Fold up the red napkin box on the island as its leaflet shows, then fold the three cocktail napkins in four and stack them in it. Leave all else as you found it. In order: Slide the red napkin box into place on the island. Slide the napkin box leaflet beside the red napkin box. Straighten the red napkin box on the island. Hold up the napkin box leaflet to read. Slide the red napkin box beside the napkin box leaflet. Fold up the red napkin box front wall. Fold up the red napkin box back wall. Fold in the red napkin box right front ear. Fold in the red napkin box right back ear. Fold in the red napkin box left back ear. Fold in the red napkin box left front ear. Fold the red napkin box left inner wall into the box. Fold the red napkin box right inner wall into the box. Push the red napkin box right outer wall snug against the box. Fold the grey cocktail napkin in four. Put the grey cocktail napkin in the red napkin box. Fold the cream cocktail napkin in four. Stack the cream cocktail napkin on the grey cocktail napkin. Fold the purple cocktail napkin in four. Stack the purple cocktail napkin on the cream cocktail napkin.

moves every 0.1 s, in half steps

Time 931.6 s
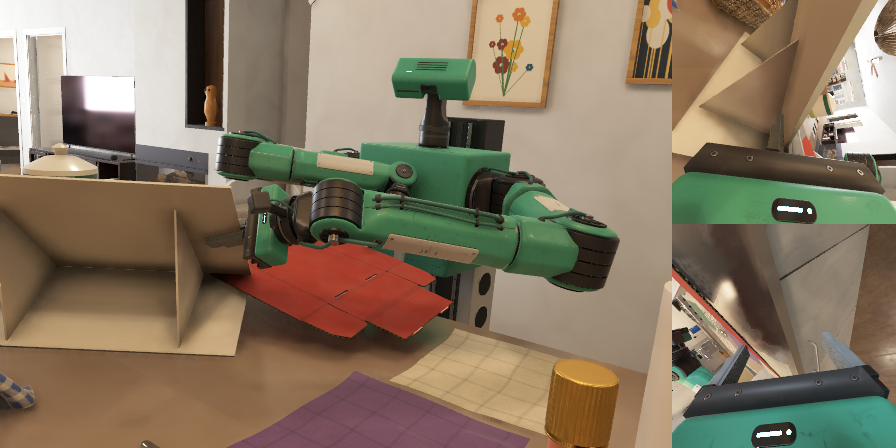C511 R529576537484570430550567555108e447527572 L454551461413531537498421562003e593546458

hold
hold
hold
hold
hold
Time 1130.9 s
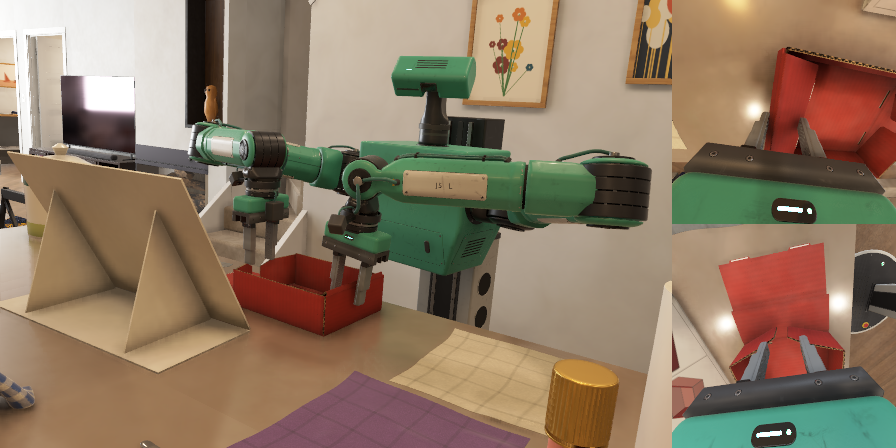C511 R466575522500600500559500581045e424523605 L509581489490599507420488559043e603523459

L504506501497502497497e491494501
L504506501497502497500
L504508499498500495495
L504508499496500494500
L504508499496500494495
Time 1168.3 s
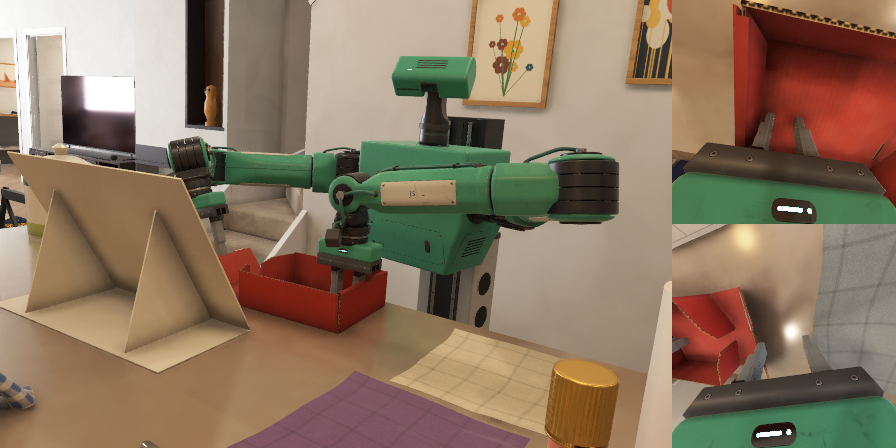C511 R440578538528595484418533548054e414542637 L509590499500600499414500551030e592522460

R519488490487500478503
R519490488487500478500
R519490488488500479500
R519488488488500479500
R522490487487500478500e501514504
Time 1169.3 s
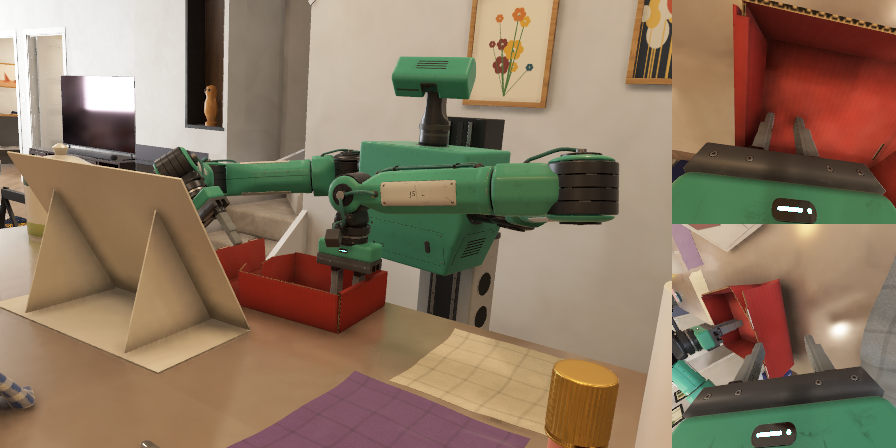C511 R450574532560572465438569536060e414552642 L509590499500600499414500551030e592522460

R519502488491500484500
R517500489492500487500
R511500493495500490500
hold
hold
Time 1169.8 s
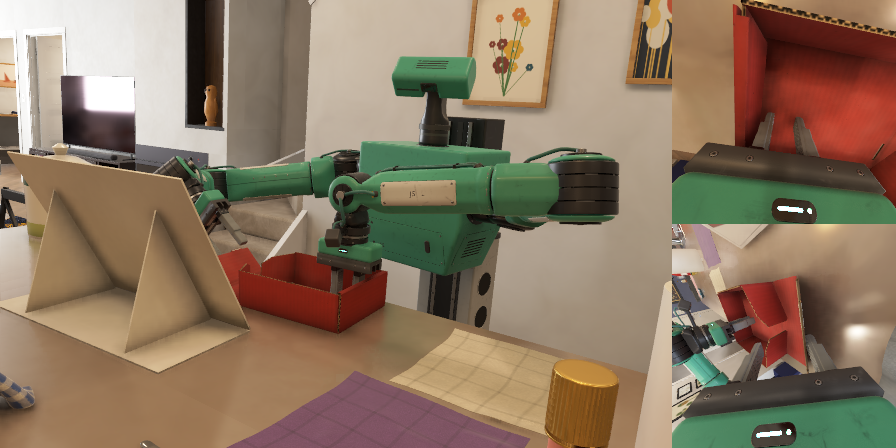C511 R453574530567564462445577532063e414557642 L509590499500600499414500551030e592522460

hold
hold
hold
R503500497
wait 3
R499506502501500503500
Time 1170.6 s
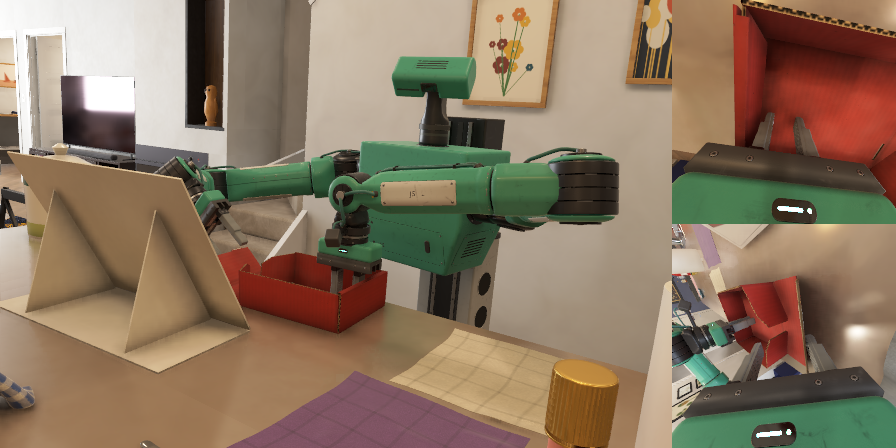C511 R453574530567564462445577532063e414557642 L509590499500600499414500551030e592522460

R497510503502500505497
R494514504502500507497
R492514504504500508497
R492514506504500506500
R492514506504502506497
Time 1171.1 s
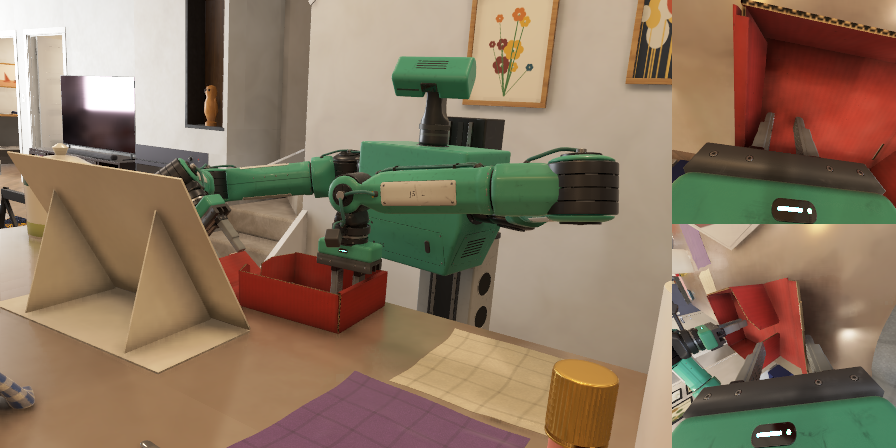C511 R452578531563568463441573534057e414556642 L509590499500600499414500551030e592522460

R494514506504502508500
R494510504504500508497
R495508502
R497506501501500503497
R499504502
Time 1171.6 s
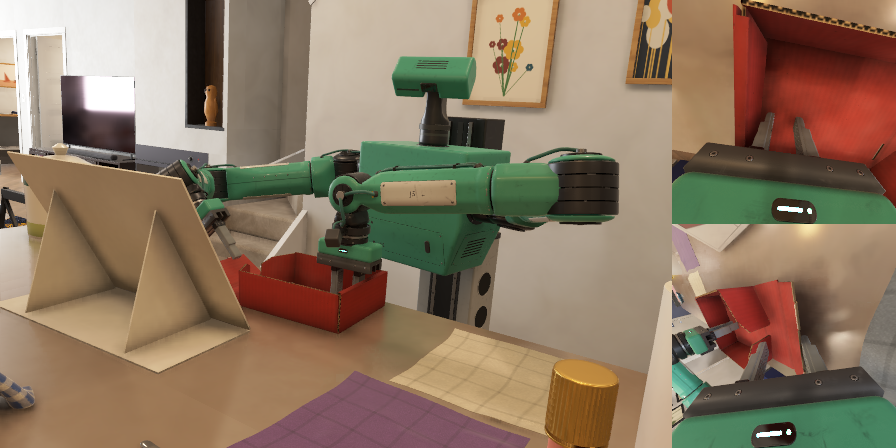C511 R450580532560572465438569536048e414556642 L509590499500600499414500551030e592522460

R500500500500500500497
R500500500
R500500500500500500497
hold
R502500501500500500497
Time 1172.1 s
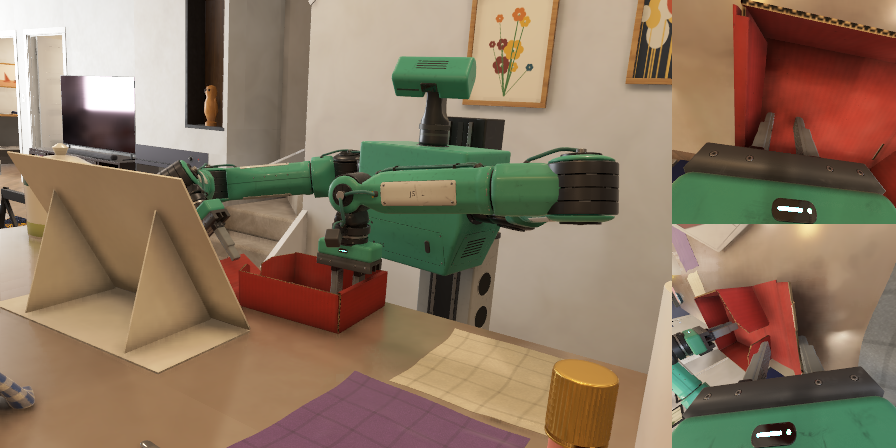C511 R450581532559572465438569536042e414556643 L509590499500600499414500551030e592522460

hold
R500500500500500500497
hold
R501500498502500501497
hold
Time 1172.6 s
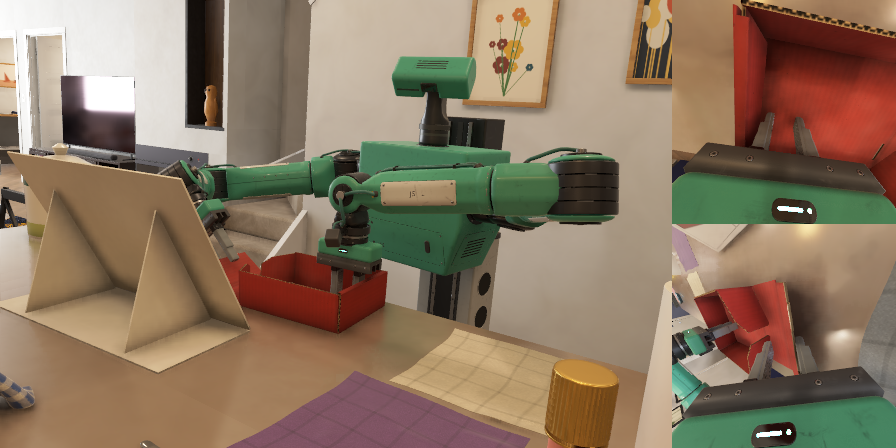C511 R450581532559572465438569537033e414556642 L509590499500600499414500551030e592522460

R502498501500500500497
hold
R500500500500500500497
hold
R501500498500500500497
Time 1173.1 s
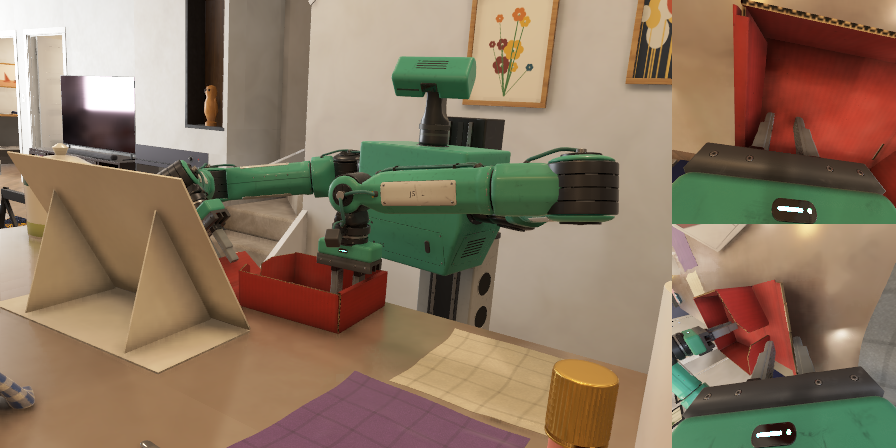C511 R450581532559573465437569537027e414556642 L509590499500600499414500551030e592522460

hold
R500498500500500500497
hold
R500500500500500500497
hold
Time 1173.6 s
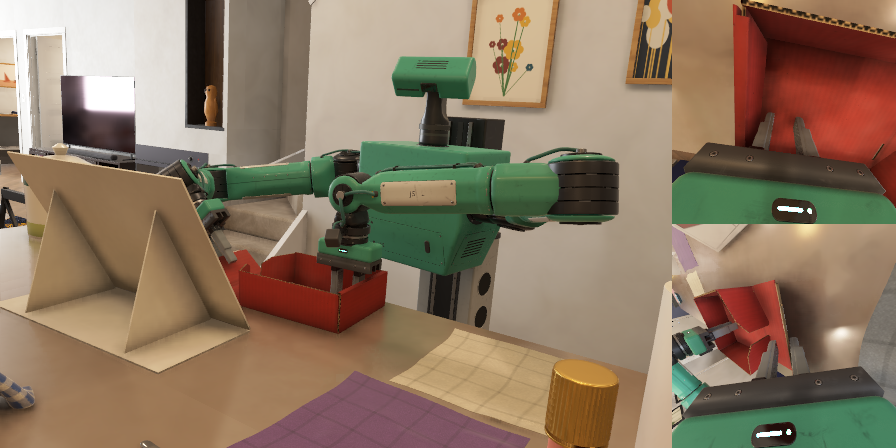C511 R450580532559572465437569537019e414556642 L509590499500600499414500551030e592522460

R502500501500500500497
hold
R500500500500500500497
hold
R501500498500500500497
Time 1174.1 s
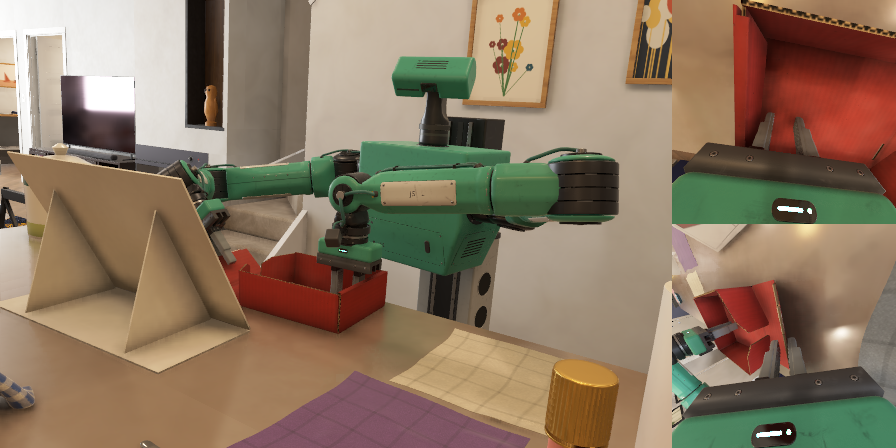C511 R450581532559572465438569537013e414556642 L509590499500600499414500551030e592522460

hold
R502498501500500500497
hold
R500500500500500500497
hold
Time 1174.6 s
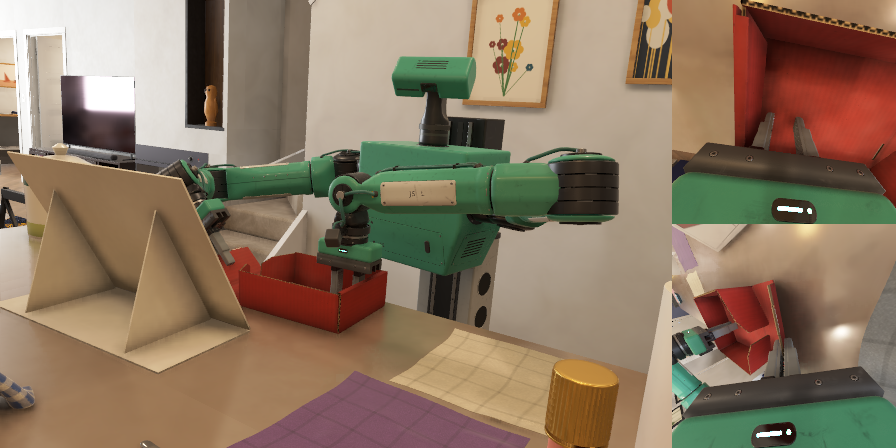C511 R450581532559572465437569537003e414556642 L509590499500600499414500551030e592522460

hold
R501500498500500500506
hold
hold
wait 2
L502502501
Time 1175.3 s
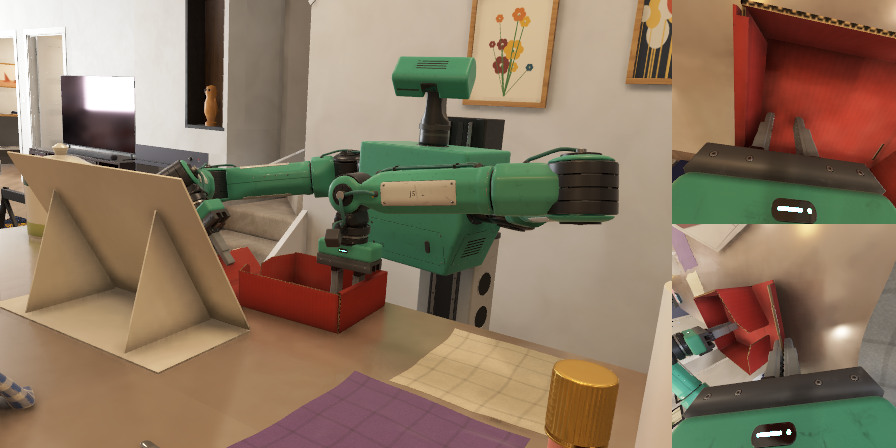C511 R450581532559572465437569537003e414556642 L509590499500600499414500551030e592522460

hold
R502498501 L502494501
L502482501
L500470500
L500468500499502502500
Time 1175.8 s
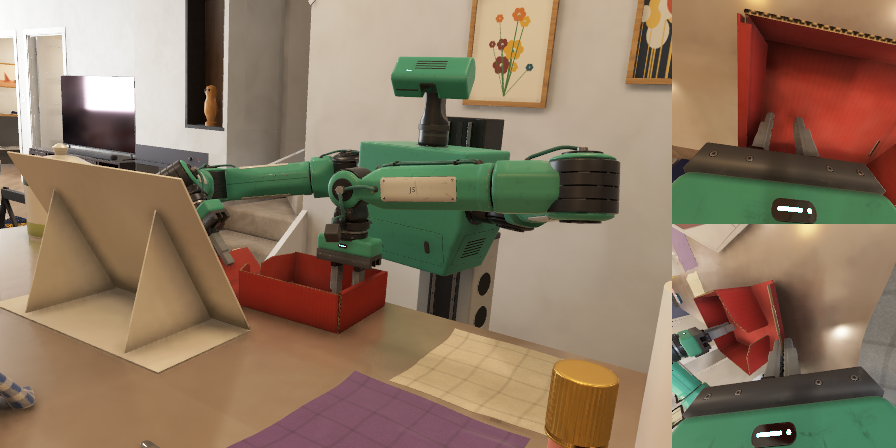C511 R450581532559572465438569537003e414556643 L509587498500600500414500551030e593521460

L498468499499512504500
L496468501498524506500
L492468504498530506500
L489466507498530506500
L487466508498530506500
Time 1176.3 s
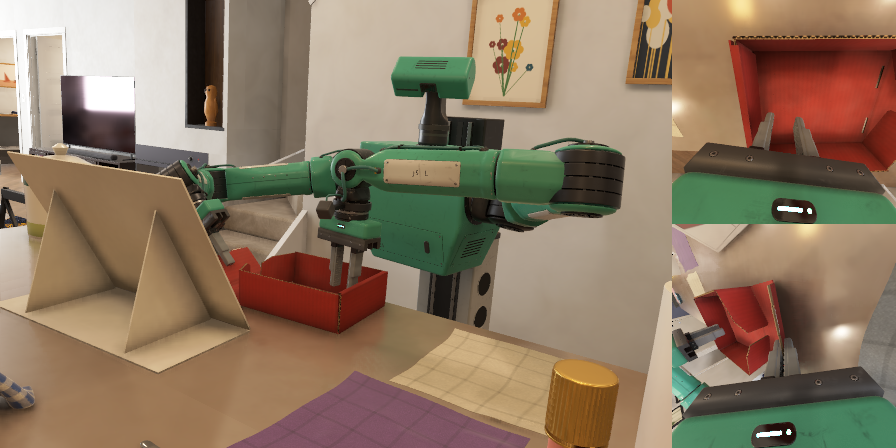C511 R450581532559572465438569537003e414556643 L507578499495600499426497567030e594519460

L481468510498530506500e490488503
L479470512500530506500e485488505
L476472515500528506500
R502498501 L471474517497530508500
L468476518497530508514
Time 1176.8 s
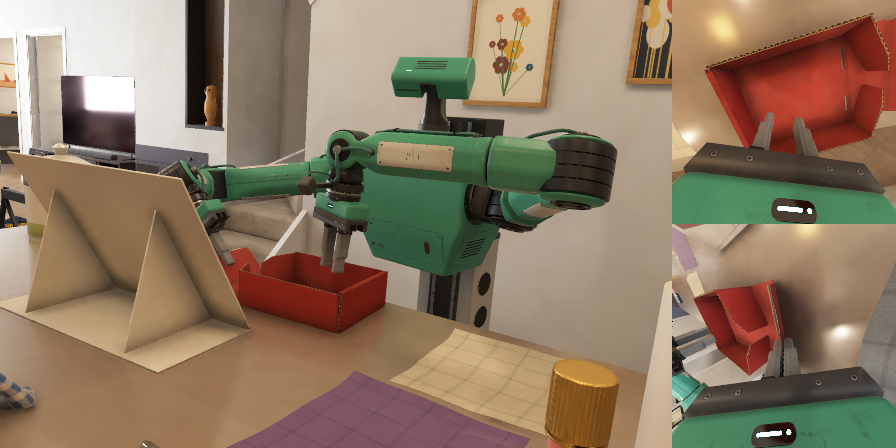C511 R450581531559572465438569537003e414556643 L501570502489599500448494585030e590516461

L465480520498530506500
L465484520500528506500
L463486521500530506500
L462488523498530506500
L460490524497530508500e461498509
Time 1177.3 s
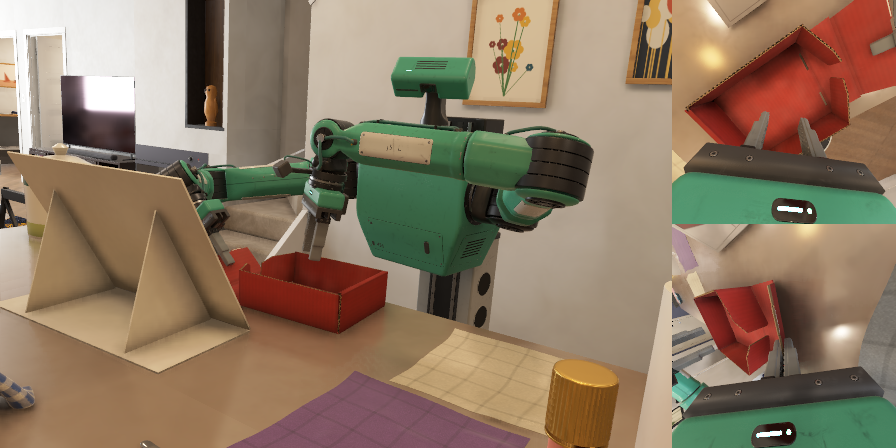C511 R450581531559572465438569537003e414556642 L490566507484599502473493596044e581516463

L458492523497530508500
L458494523499530508500
L457496525500530506500
L459498526498528506500
L459500526497528508500
